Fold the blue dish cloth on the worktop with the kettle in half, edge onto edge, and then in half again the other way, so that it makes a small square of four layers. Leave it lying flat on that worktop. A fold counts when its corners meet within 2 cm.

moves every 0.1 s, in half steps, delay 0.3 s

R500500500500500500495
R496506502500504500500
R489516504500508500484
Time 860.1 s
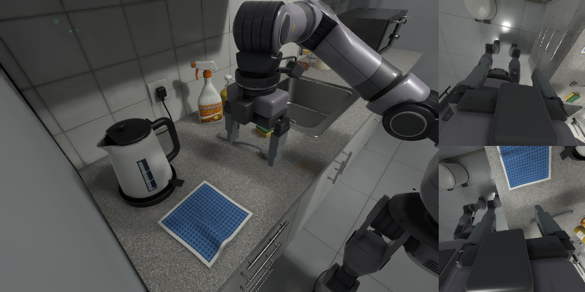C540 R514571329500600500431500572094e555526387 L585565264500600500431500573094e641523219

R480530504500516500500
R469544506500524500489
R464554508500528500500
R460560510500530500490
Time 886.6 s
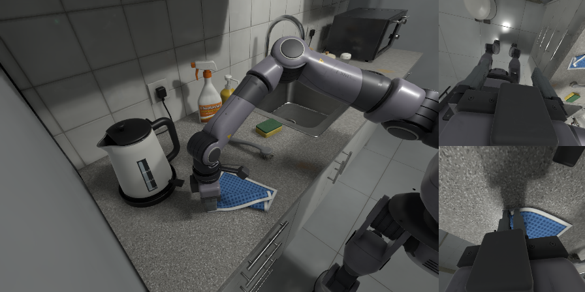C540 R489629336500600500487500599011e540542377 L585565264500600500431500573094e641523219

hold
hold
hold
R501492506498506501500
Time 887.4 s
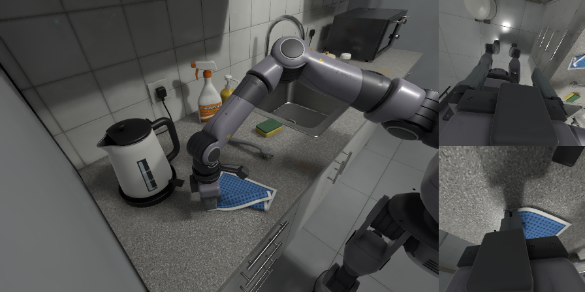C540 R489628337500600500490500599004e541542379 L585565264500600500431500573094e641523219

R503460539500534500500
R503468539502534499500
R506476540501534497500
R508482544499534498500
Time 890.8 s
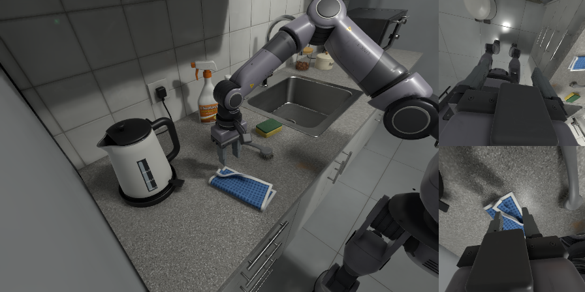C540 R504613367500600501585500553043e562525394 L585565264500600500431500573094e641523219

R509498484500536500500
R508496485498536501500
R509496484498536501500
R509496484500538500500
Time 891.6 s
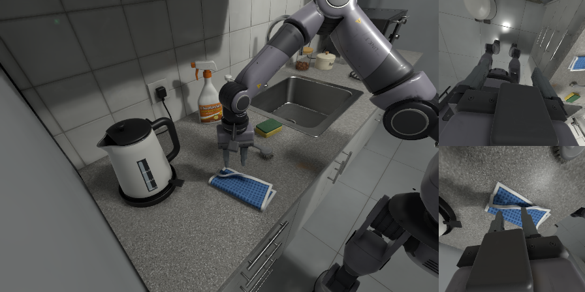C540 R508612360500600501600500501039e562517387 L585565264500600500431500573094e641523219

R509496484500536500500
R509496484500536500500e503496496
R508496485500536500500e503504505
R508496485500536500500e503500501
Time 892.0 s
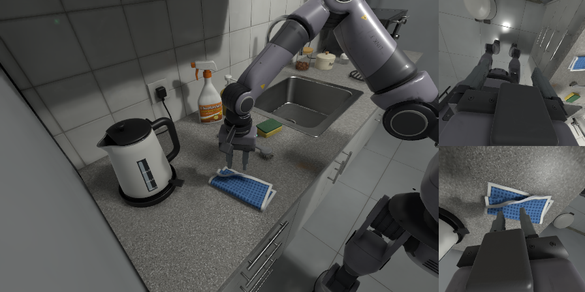C540 R510611356500600501597500474034e563514383 L585565264500600500431500573094e641523219

R510496485500536500497e503496496
R510496485500534500500e502500504
R507496487500530500496e499504507
R506498490500526500500e500502504
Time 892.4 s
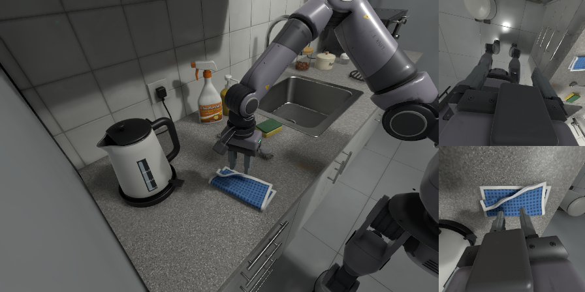C540 R512610353500600501586500449034e563514383 L585565264500600500431500573094e641523219

R504498491500520500500e500502504
R502498495498512501500e500504504
hold
hold
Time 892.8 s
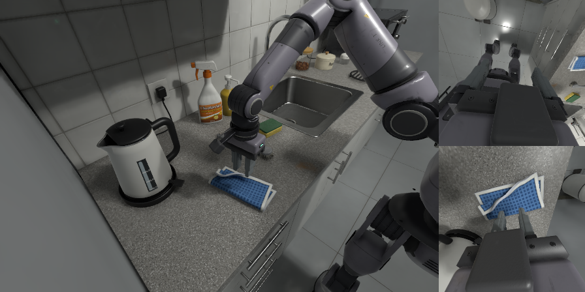C540 R513609351500600501575500434030e563514384 L585565264500600500431500573094e641523219

hold
R484510500500498500503
R463520499500496500508
R441532500500492500500
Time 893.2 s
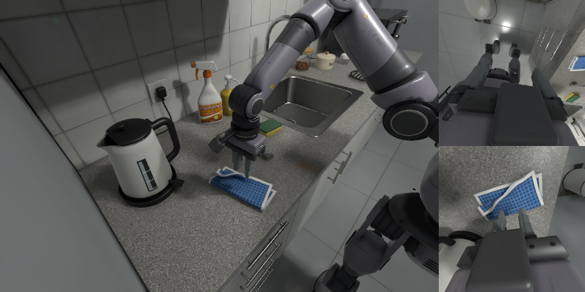C540 R513609350500600500574500432030e563515384 L585565264500600500431500573094e641523219

R430538502500490500503
R442548502500492500500
R462554505
R487550509500498500500
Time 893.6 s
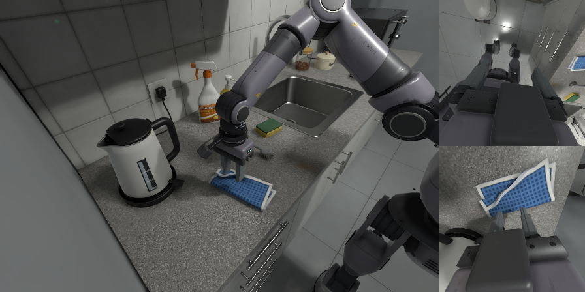C540 R502615351500600500577500436040e554522383 L585565264500600500431500573094e641523219

R504538516
R518522524
R526506531
R529498537
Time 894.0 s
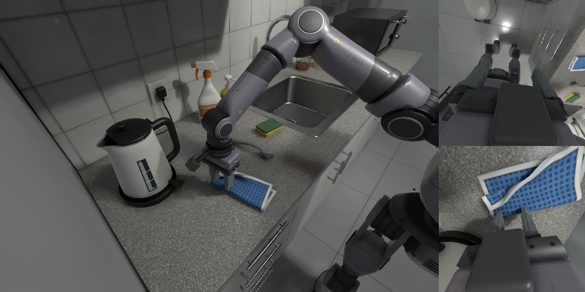C540 R498625353501600501578500438040e549530383 L585565264500600500431500573094e641523219

R527496538
R527496538
R528494535
R525480530
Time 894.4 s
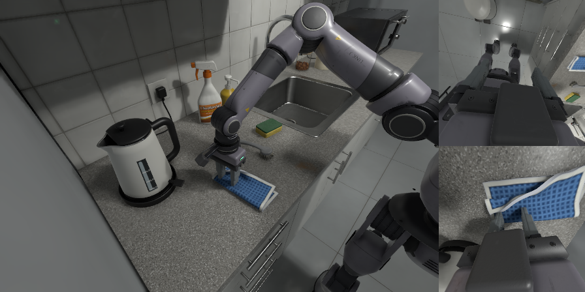C540 R504626360500600500578500438040e554527387 L585565264500600500431500573094e641523219

R519466519500500500497
R524456494500498500497
R535456463
R544460442502498499500
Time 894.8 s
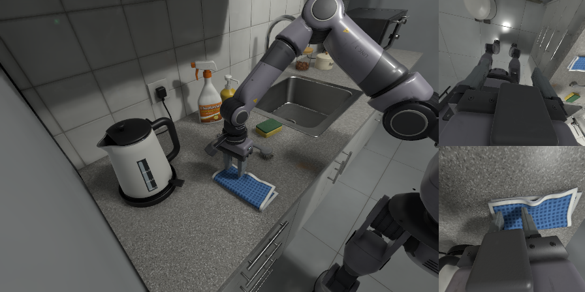C540 R509622366500600500578500438040e560522390 L585565264500600500431500573094e641523219

R550470432
R551476431499498498495e514484492
R551478434499496498493e511502512
R542480443e505506513
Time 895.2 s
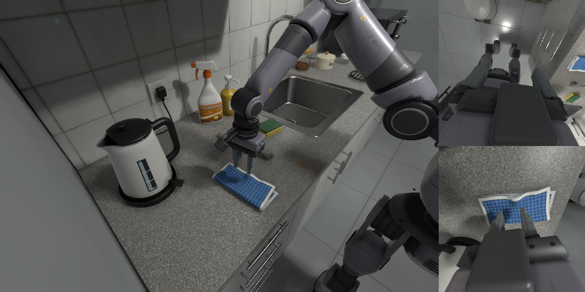C540 R517614355500600501579500439037e565514386 L585565264500600500431500573094e641523219

R530486459500498500500e500506509
R517492477e499506507
Re500504504
hold
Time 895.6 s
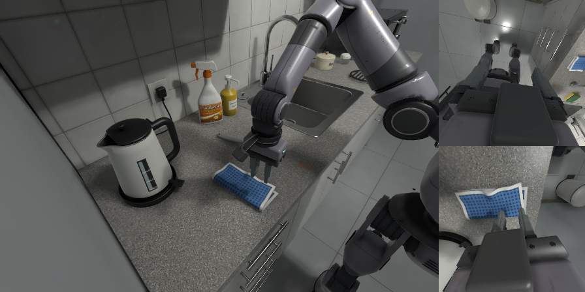C540 R526609343500600501580500440030e567514387 L585565264500600500431500573094e641523219

hold
R492508514500502500494
R487516530500506500483
R480526552498510501500
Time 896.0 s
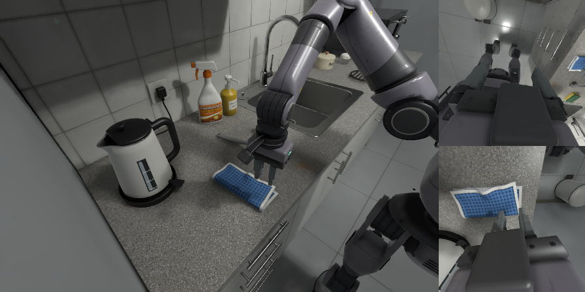C540 R527609342500600501580500441030e567515388 L585565264500600500431500573094e641523219

R477532563498510501486
R476538561500510500500
R479542553500510500500
R486542533
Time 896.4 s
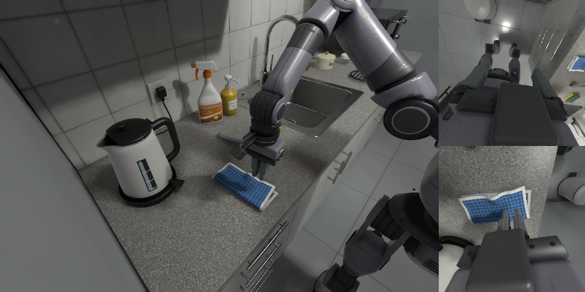C540 R523614352500600500577500436006e567517391 L585565264500600500431500573094e641523219

R494540515
R500536504
R498530501
R498516501
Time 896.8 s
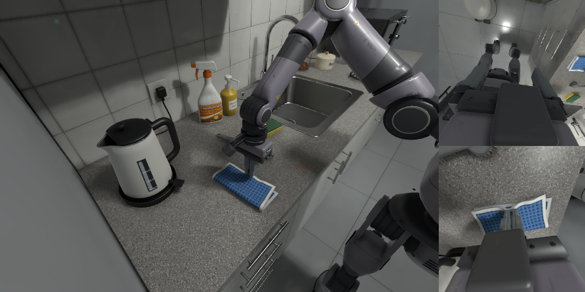C540 R520623359500600499574499433006e565522393 L585565264500600500431500573094e641523219

R500506500
R502500499500502500497
hold
R499500498500500500500
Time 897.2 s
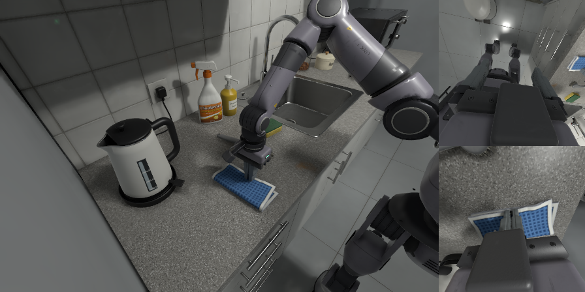C540 R520627360500600500574500433006e562523393 L585565264500600500431500573094e641523219

R500500500500500500508
hold
hold
hold
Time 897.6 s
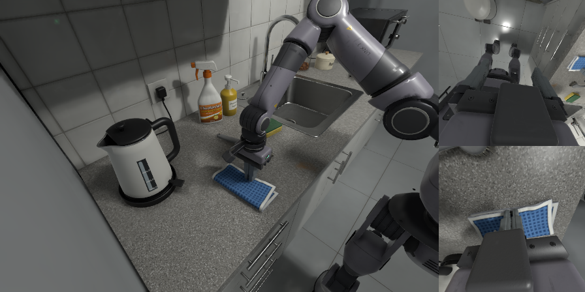C540 R520627360500600500574500432000e562523392 L585565264500600500431500573094e641523219

hold
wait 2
R499480498500498500500
R502460495500498500509
R513446477501498502500
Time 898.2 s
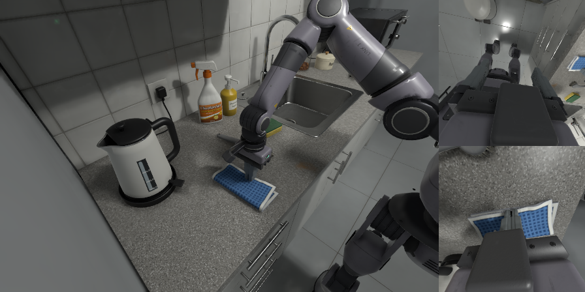C540 R520627360500600500573500432004e562523392 L585565264500600500431500573094e641523219

R523444458501498502520
R528448439500496500500
R532456433501496497518
R528470442
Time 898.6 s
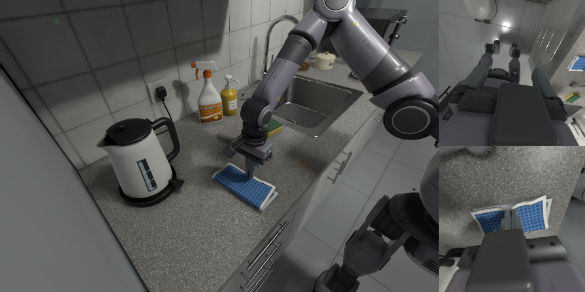C540 R522619356499600500574500433004e567518392 L585565264500600500431500573094e641523219

R521478455500498500500
R512488475
hold
hold
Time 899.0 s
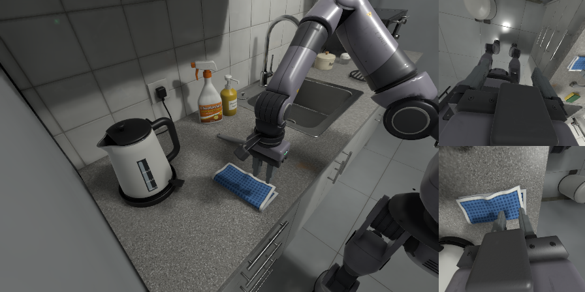C540 R527610344500600501576500435030e567515388 L585565264500600500431500573094e641523219

Re499506507
hold
hold
R499516503
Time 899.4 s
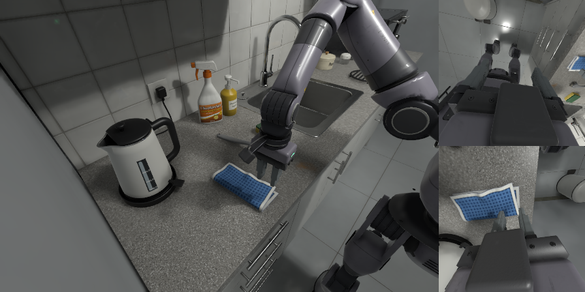C540 R528609342500600500576500435030e567515388 L585565264500600500431500573094e641523219

R496532505500502500500
R493552508
R492562511500504500500
R493556508
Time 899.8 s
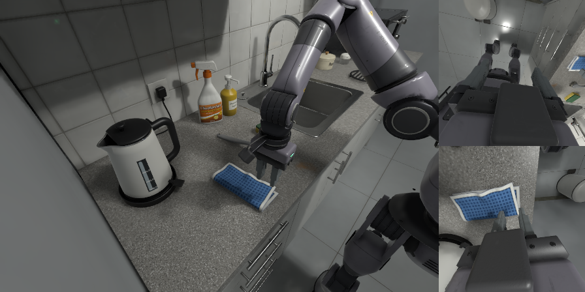C540 R528611342500600500576500435030e566516388 L585565264500600500431500573094e641523219

R495542507
R497522504
hold
hold
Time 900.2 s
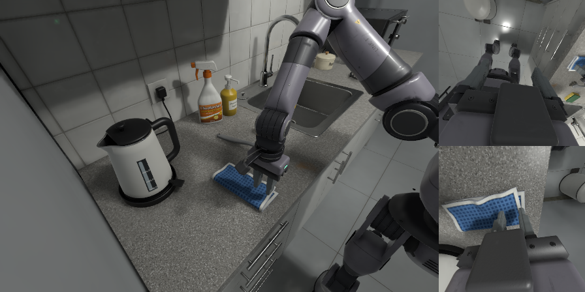C540 R526623344500600500574500433030e559521387 L585565264500600500431500573094e641523219

R500500500
R498502501499502498500
R497504499
R496504500
R496504500
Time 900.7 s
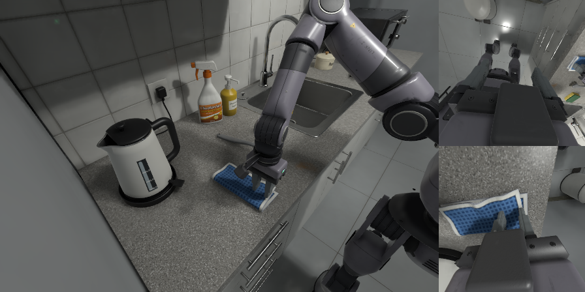C540 R526625344500600500574500433030e559521387 L585565264500600500431500573094e641523219

R498506501
R500510500
R500510500
R499510498
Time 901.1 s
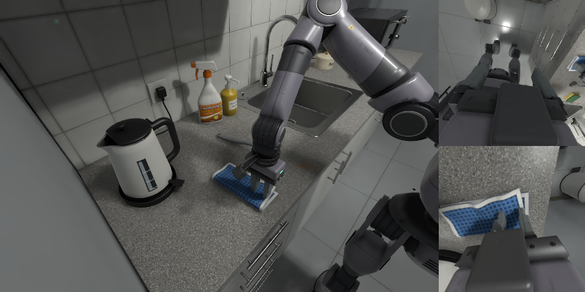C540 R526626344501600500574499433030e558522387 L585565264500600500431500573094e641523219

R500510500
R500512500
R500512500
R500498500
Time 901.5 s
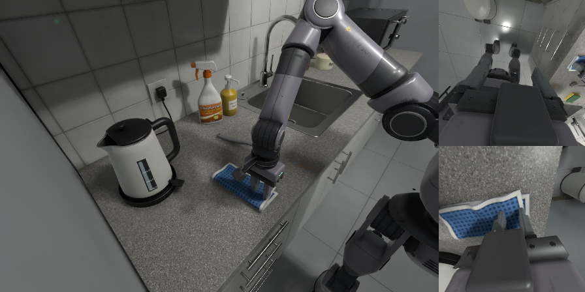C540 R526628344501600500574500433030e557523387 L585565264500600500431500573094e641523219

hold
hold
hold
hold
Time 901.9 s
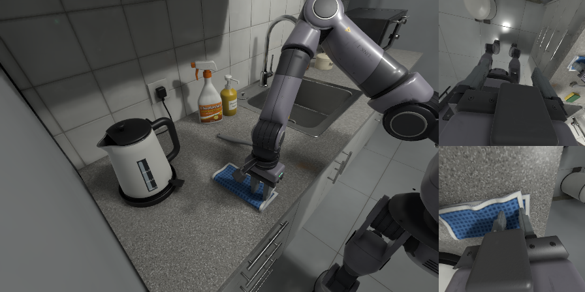C540 R525628344500600500574500433030e557523387 L585565264500600500431500573094e641523219

hold
R500506500
R500510500500500500496
hold
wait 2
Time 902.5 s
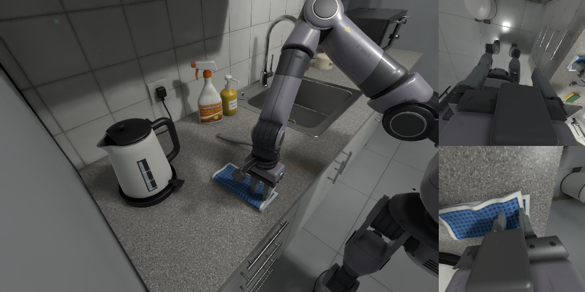C540 R526628344500600500574500433030e556524387 L585565264500600500431500573094e641523219

R500506500500500500496
hold
R501506502500500500495
hold
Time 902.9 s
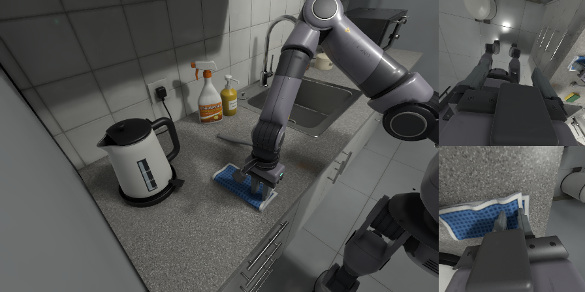C540 R526628344500600500574500433022e556524387 L585565264500600500431500573094e641523219

R501506502500500500496
hold
R501508502502500499495
hold
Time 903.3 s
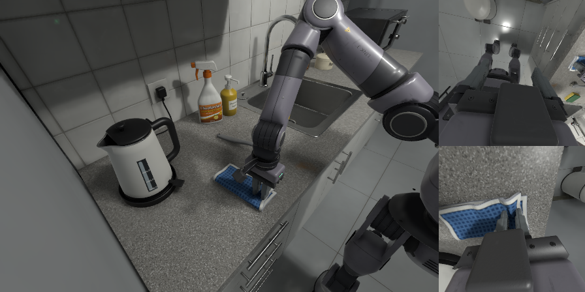C540 R526628344500600500574500433015e557523386 L585565264500600500431500573094e641523219

R500506500499500498497
hold
hold
hold
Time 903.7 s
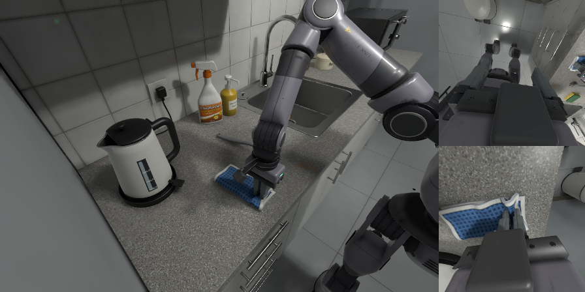C540 R526628344500600500574500433010e556523386 L585565264500600500431500573094e641523219

R497492504
R495474507
R488456511503500501500
R482444517
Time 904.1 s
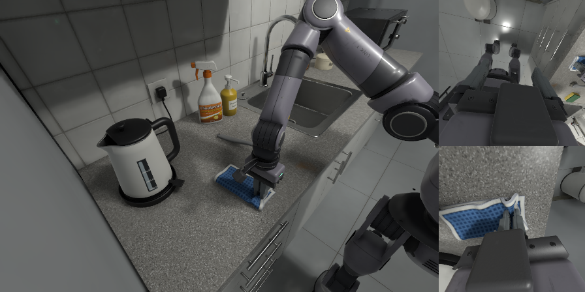C540 R526628344500600500574499433009e557523387 L585565264500600500431500573094e641523219

R471444527
R462454539
R452474546
R451496547
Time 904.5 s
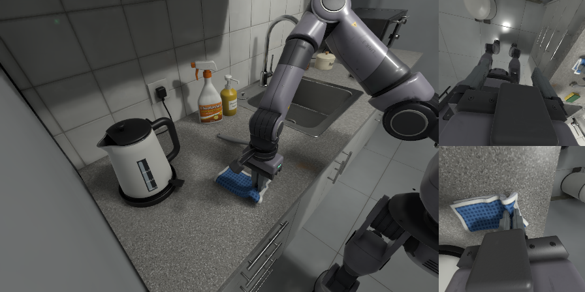C540 R523618347500600501574500433009e563520389 L585565264500600500431500573094e641523219

R458510539500500500500
R470514528
R485510515
hold
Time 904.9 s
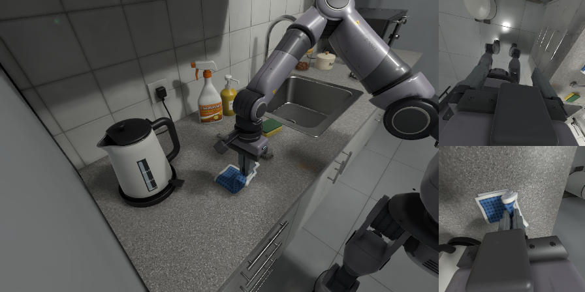C540 R513614357500600500574500433009e563523393 L585565264500600500431500573094e641523219

hold
R500500500
hold
R495508503
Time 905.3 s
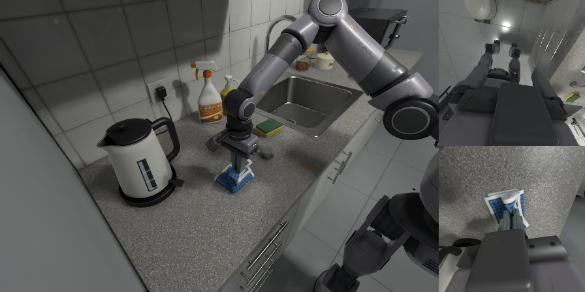C540 R510616359500600500574500433009e562524393 L585565264500600500431500573094e641523219

R492514507
R494522506498500501500
R496522502498500501540
R500514500500500500540
R500504500500500500540
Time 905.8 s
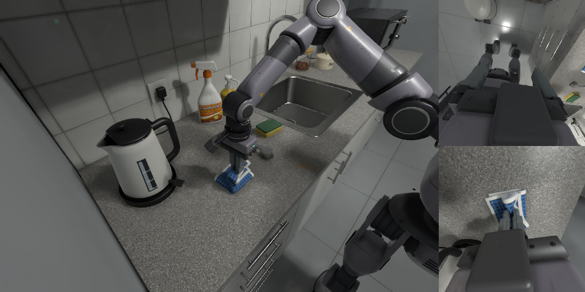C540 R509619360500600500574500433009e561526393 L585565264500600500431500573094e641523219

R500500500500500500533
hold
hold
hold
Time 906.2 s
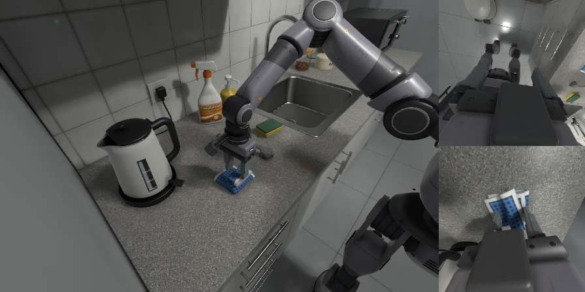C540 R509621360500600500574500433049e560526393 L585565264500600500431500573094e641523219

hold
R498500501
R490496507
R481492515
R472494524
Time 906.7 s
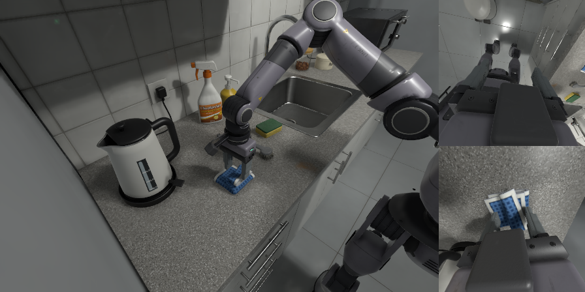C540 R509621360500600500574500433056e560526393 L585565264500600500431500573094e641523219

R468498529
R461500528
R457498521
R453496505
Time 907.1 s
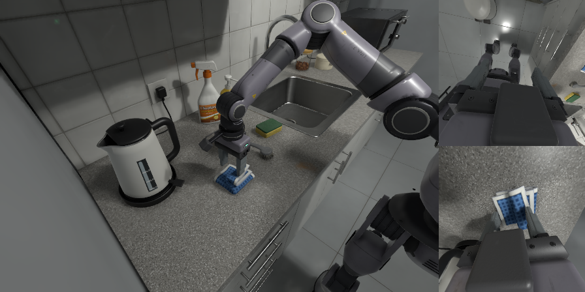C540 R504619365500600500574500433056e560529394 L585565264500600500431500573094e641523219

R450496488
R456504483
R467516486
R482526492
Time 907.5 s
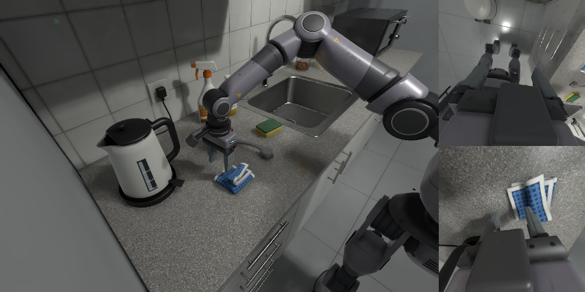C540 R494619367500600500574500433056e555535393 L585565264500600500431500573094e641523219

R494528497
R499520498
hold
hold
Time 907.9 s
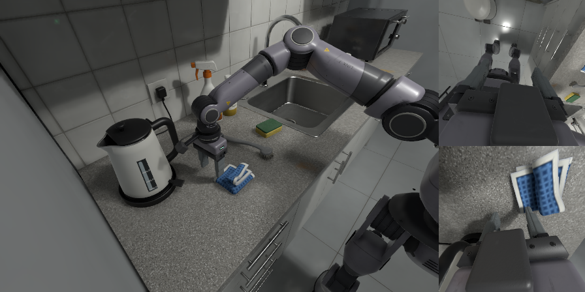C540 R490624365500600500574500433056e550541392 L585565264500600500431500573094e641523219

hold
R500484500
R501468502
R505448502
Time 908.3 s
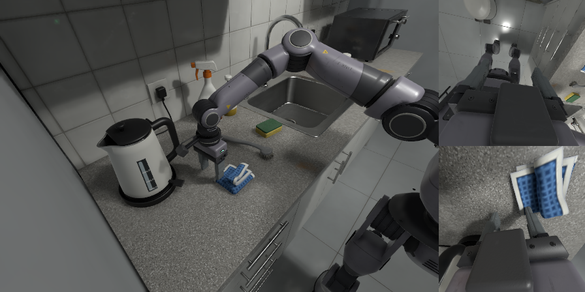C540 R490624365500600500574500433056e550541392 L585565264500600500431500573094e641523219

R515438499500498500500
R535438493
R558448489
R571454489e555440509
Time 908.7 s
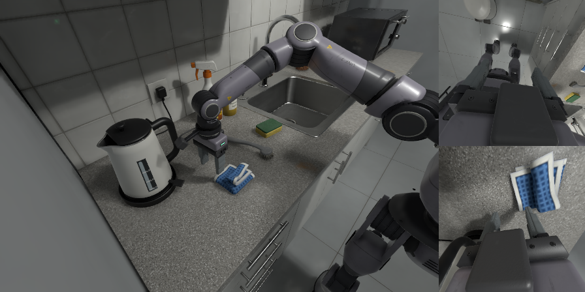C540 R491615365500600500574500433056e553535392 L585565264500600500431500573094e641523219

R575458487
R573462488
R568466488
R554472491
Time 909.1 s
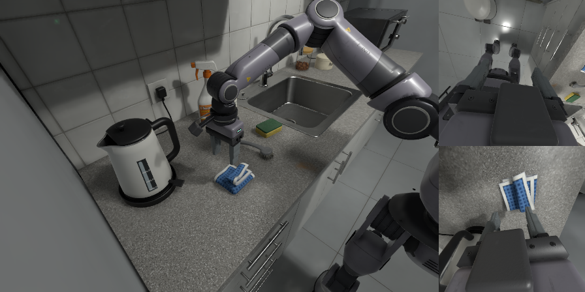C540 R504604362499600500574500433056e564524394 L585565264500600500431500573094e641523219

R537480493
R519490497
R506498499500500500500
hold
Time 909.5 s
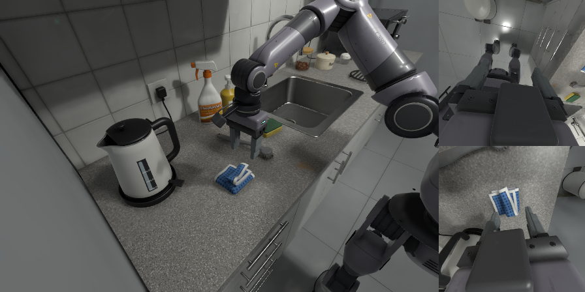C540 R516598360499600500574500433056e574517396 L585565264500600500431500573094e641523219

hold
R491516496500500500504
R482534492500500500514
R472556486
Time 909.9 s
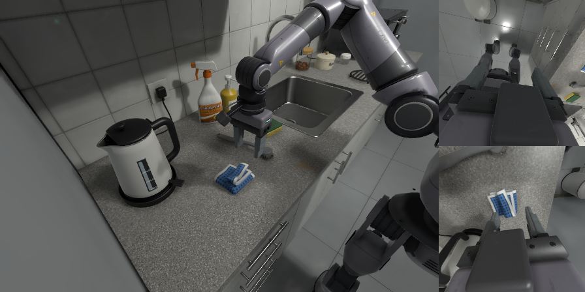C540 R517598359499600500574500433056e574517396 L585565264500600500431500573094e641523219

R466568484500502500515
R469574485
R474572489500500500500
R484564495
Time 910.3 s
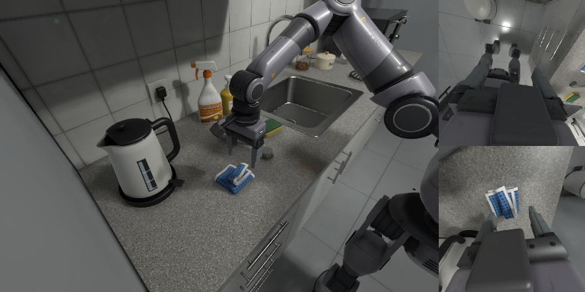C540 R512608357500600500574500433076e566522394 L585565264500600500431500573094e641523219

R489552501
R487528509
R480510518
R477498521
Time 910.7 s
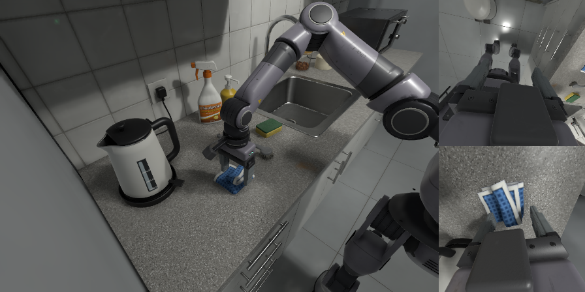C540 R508622356500600500574500433076e557530393 L585565264500600500431500573094e641523219

R476494522
R472492524
R470494525
R470496528
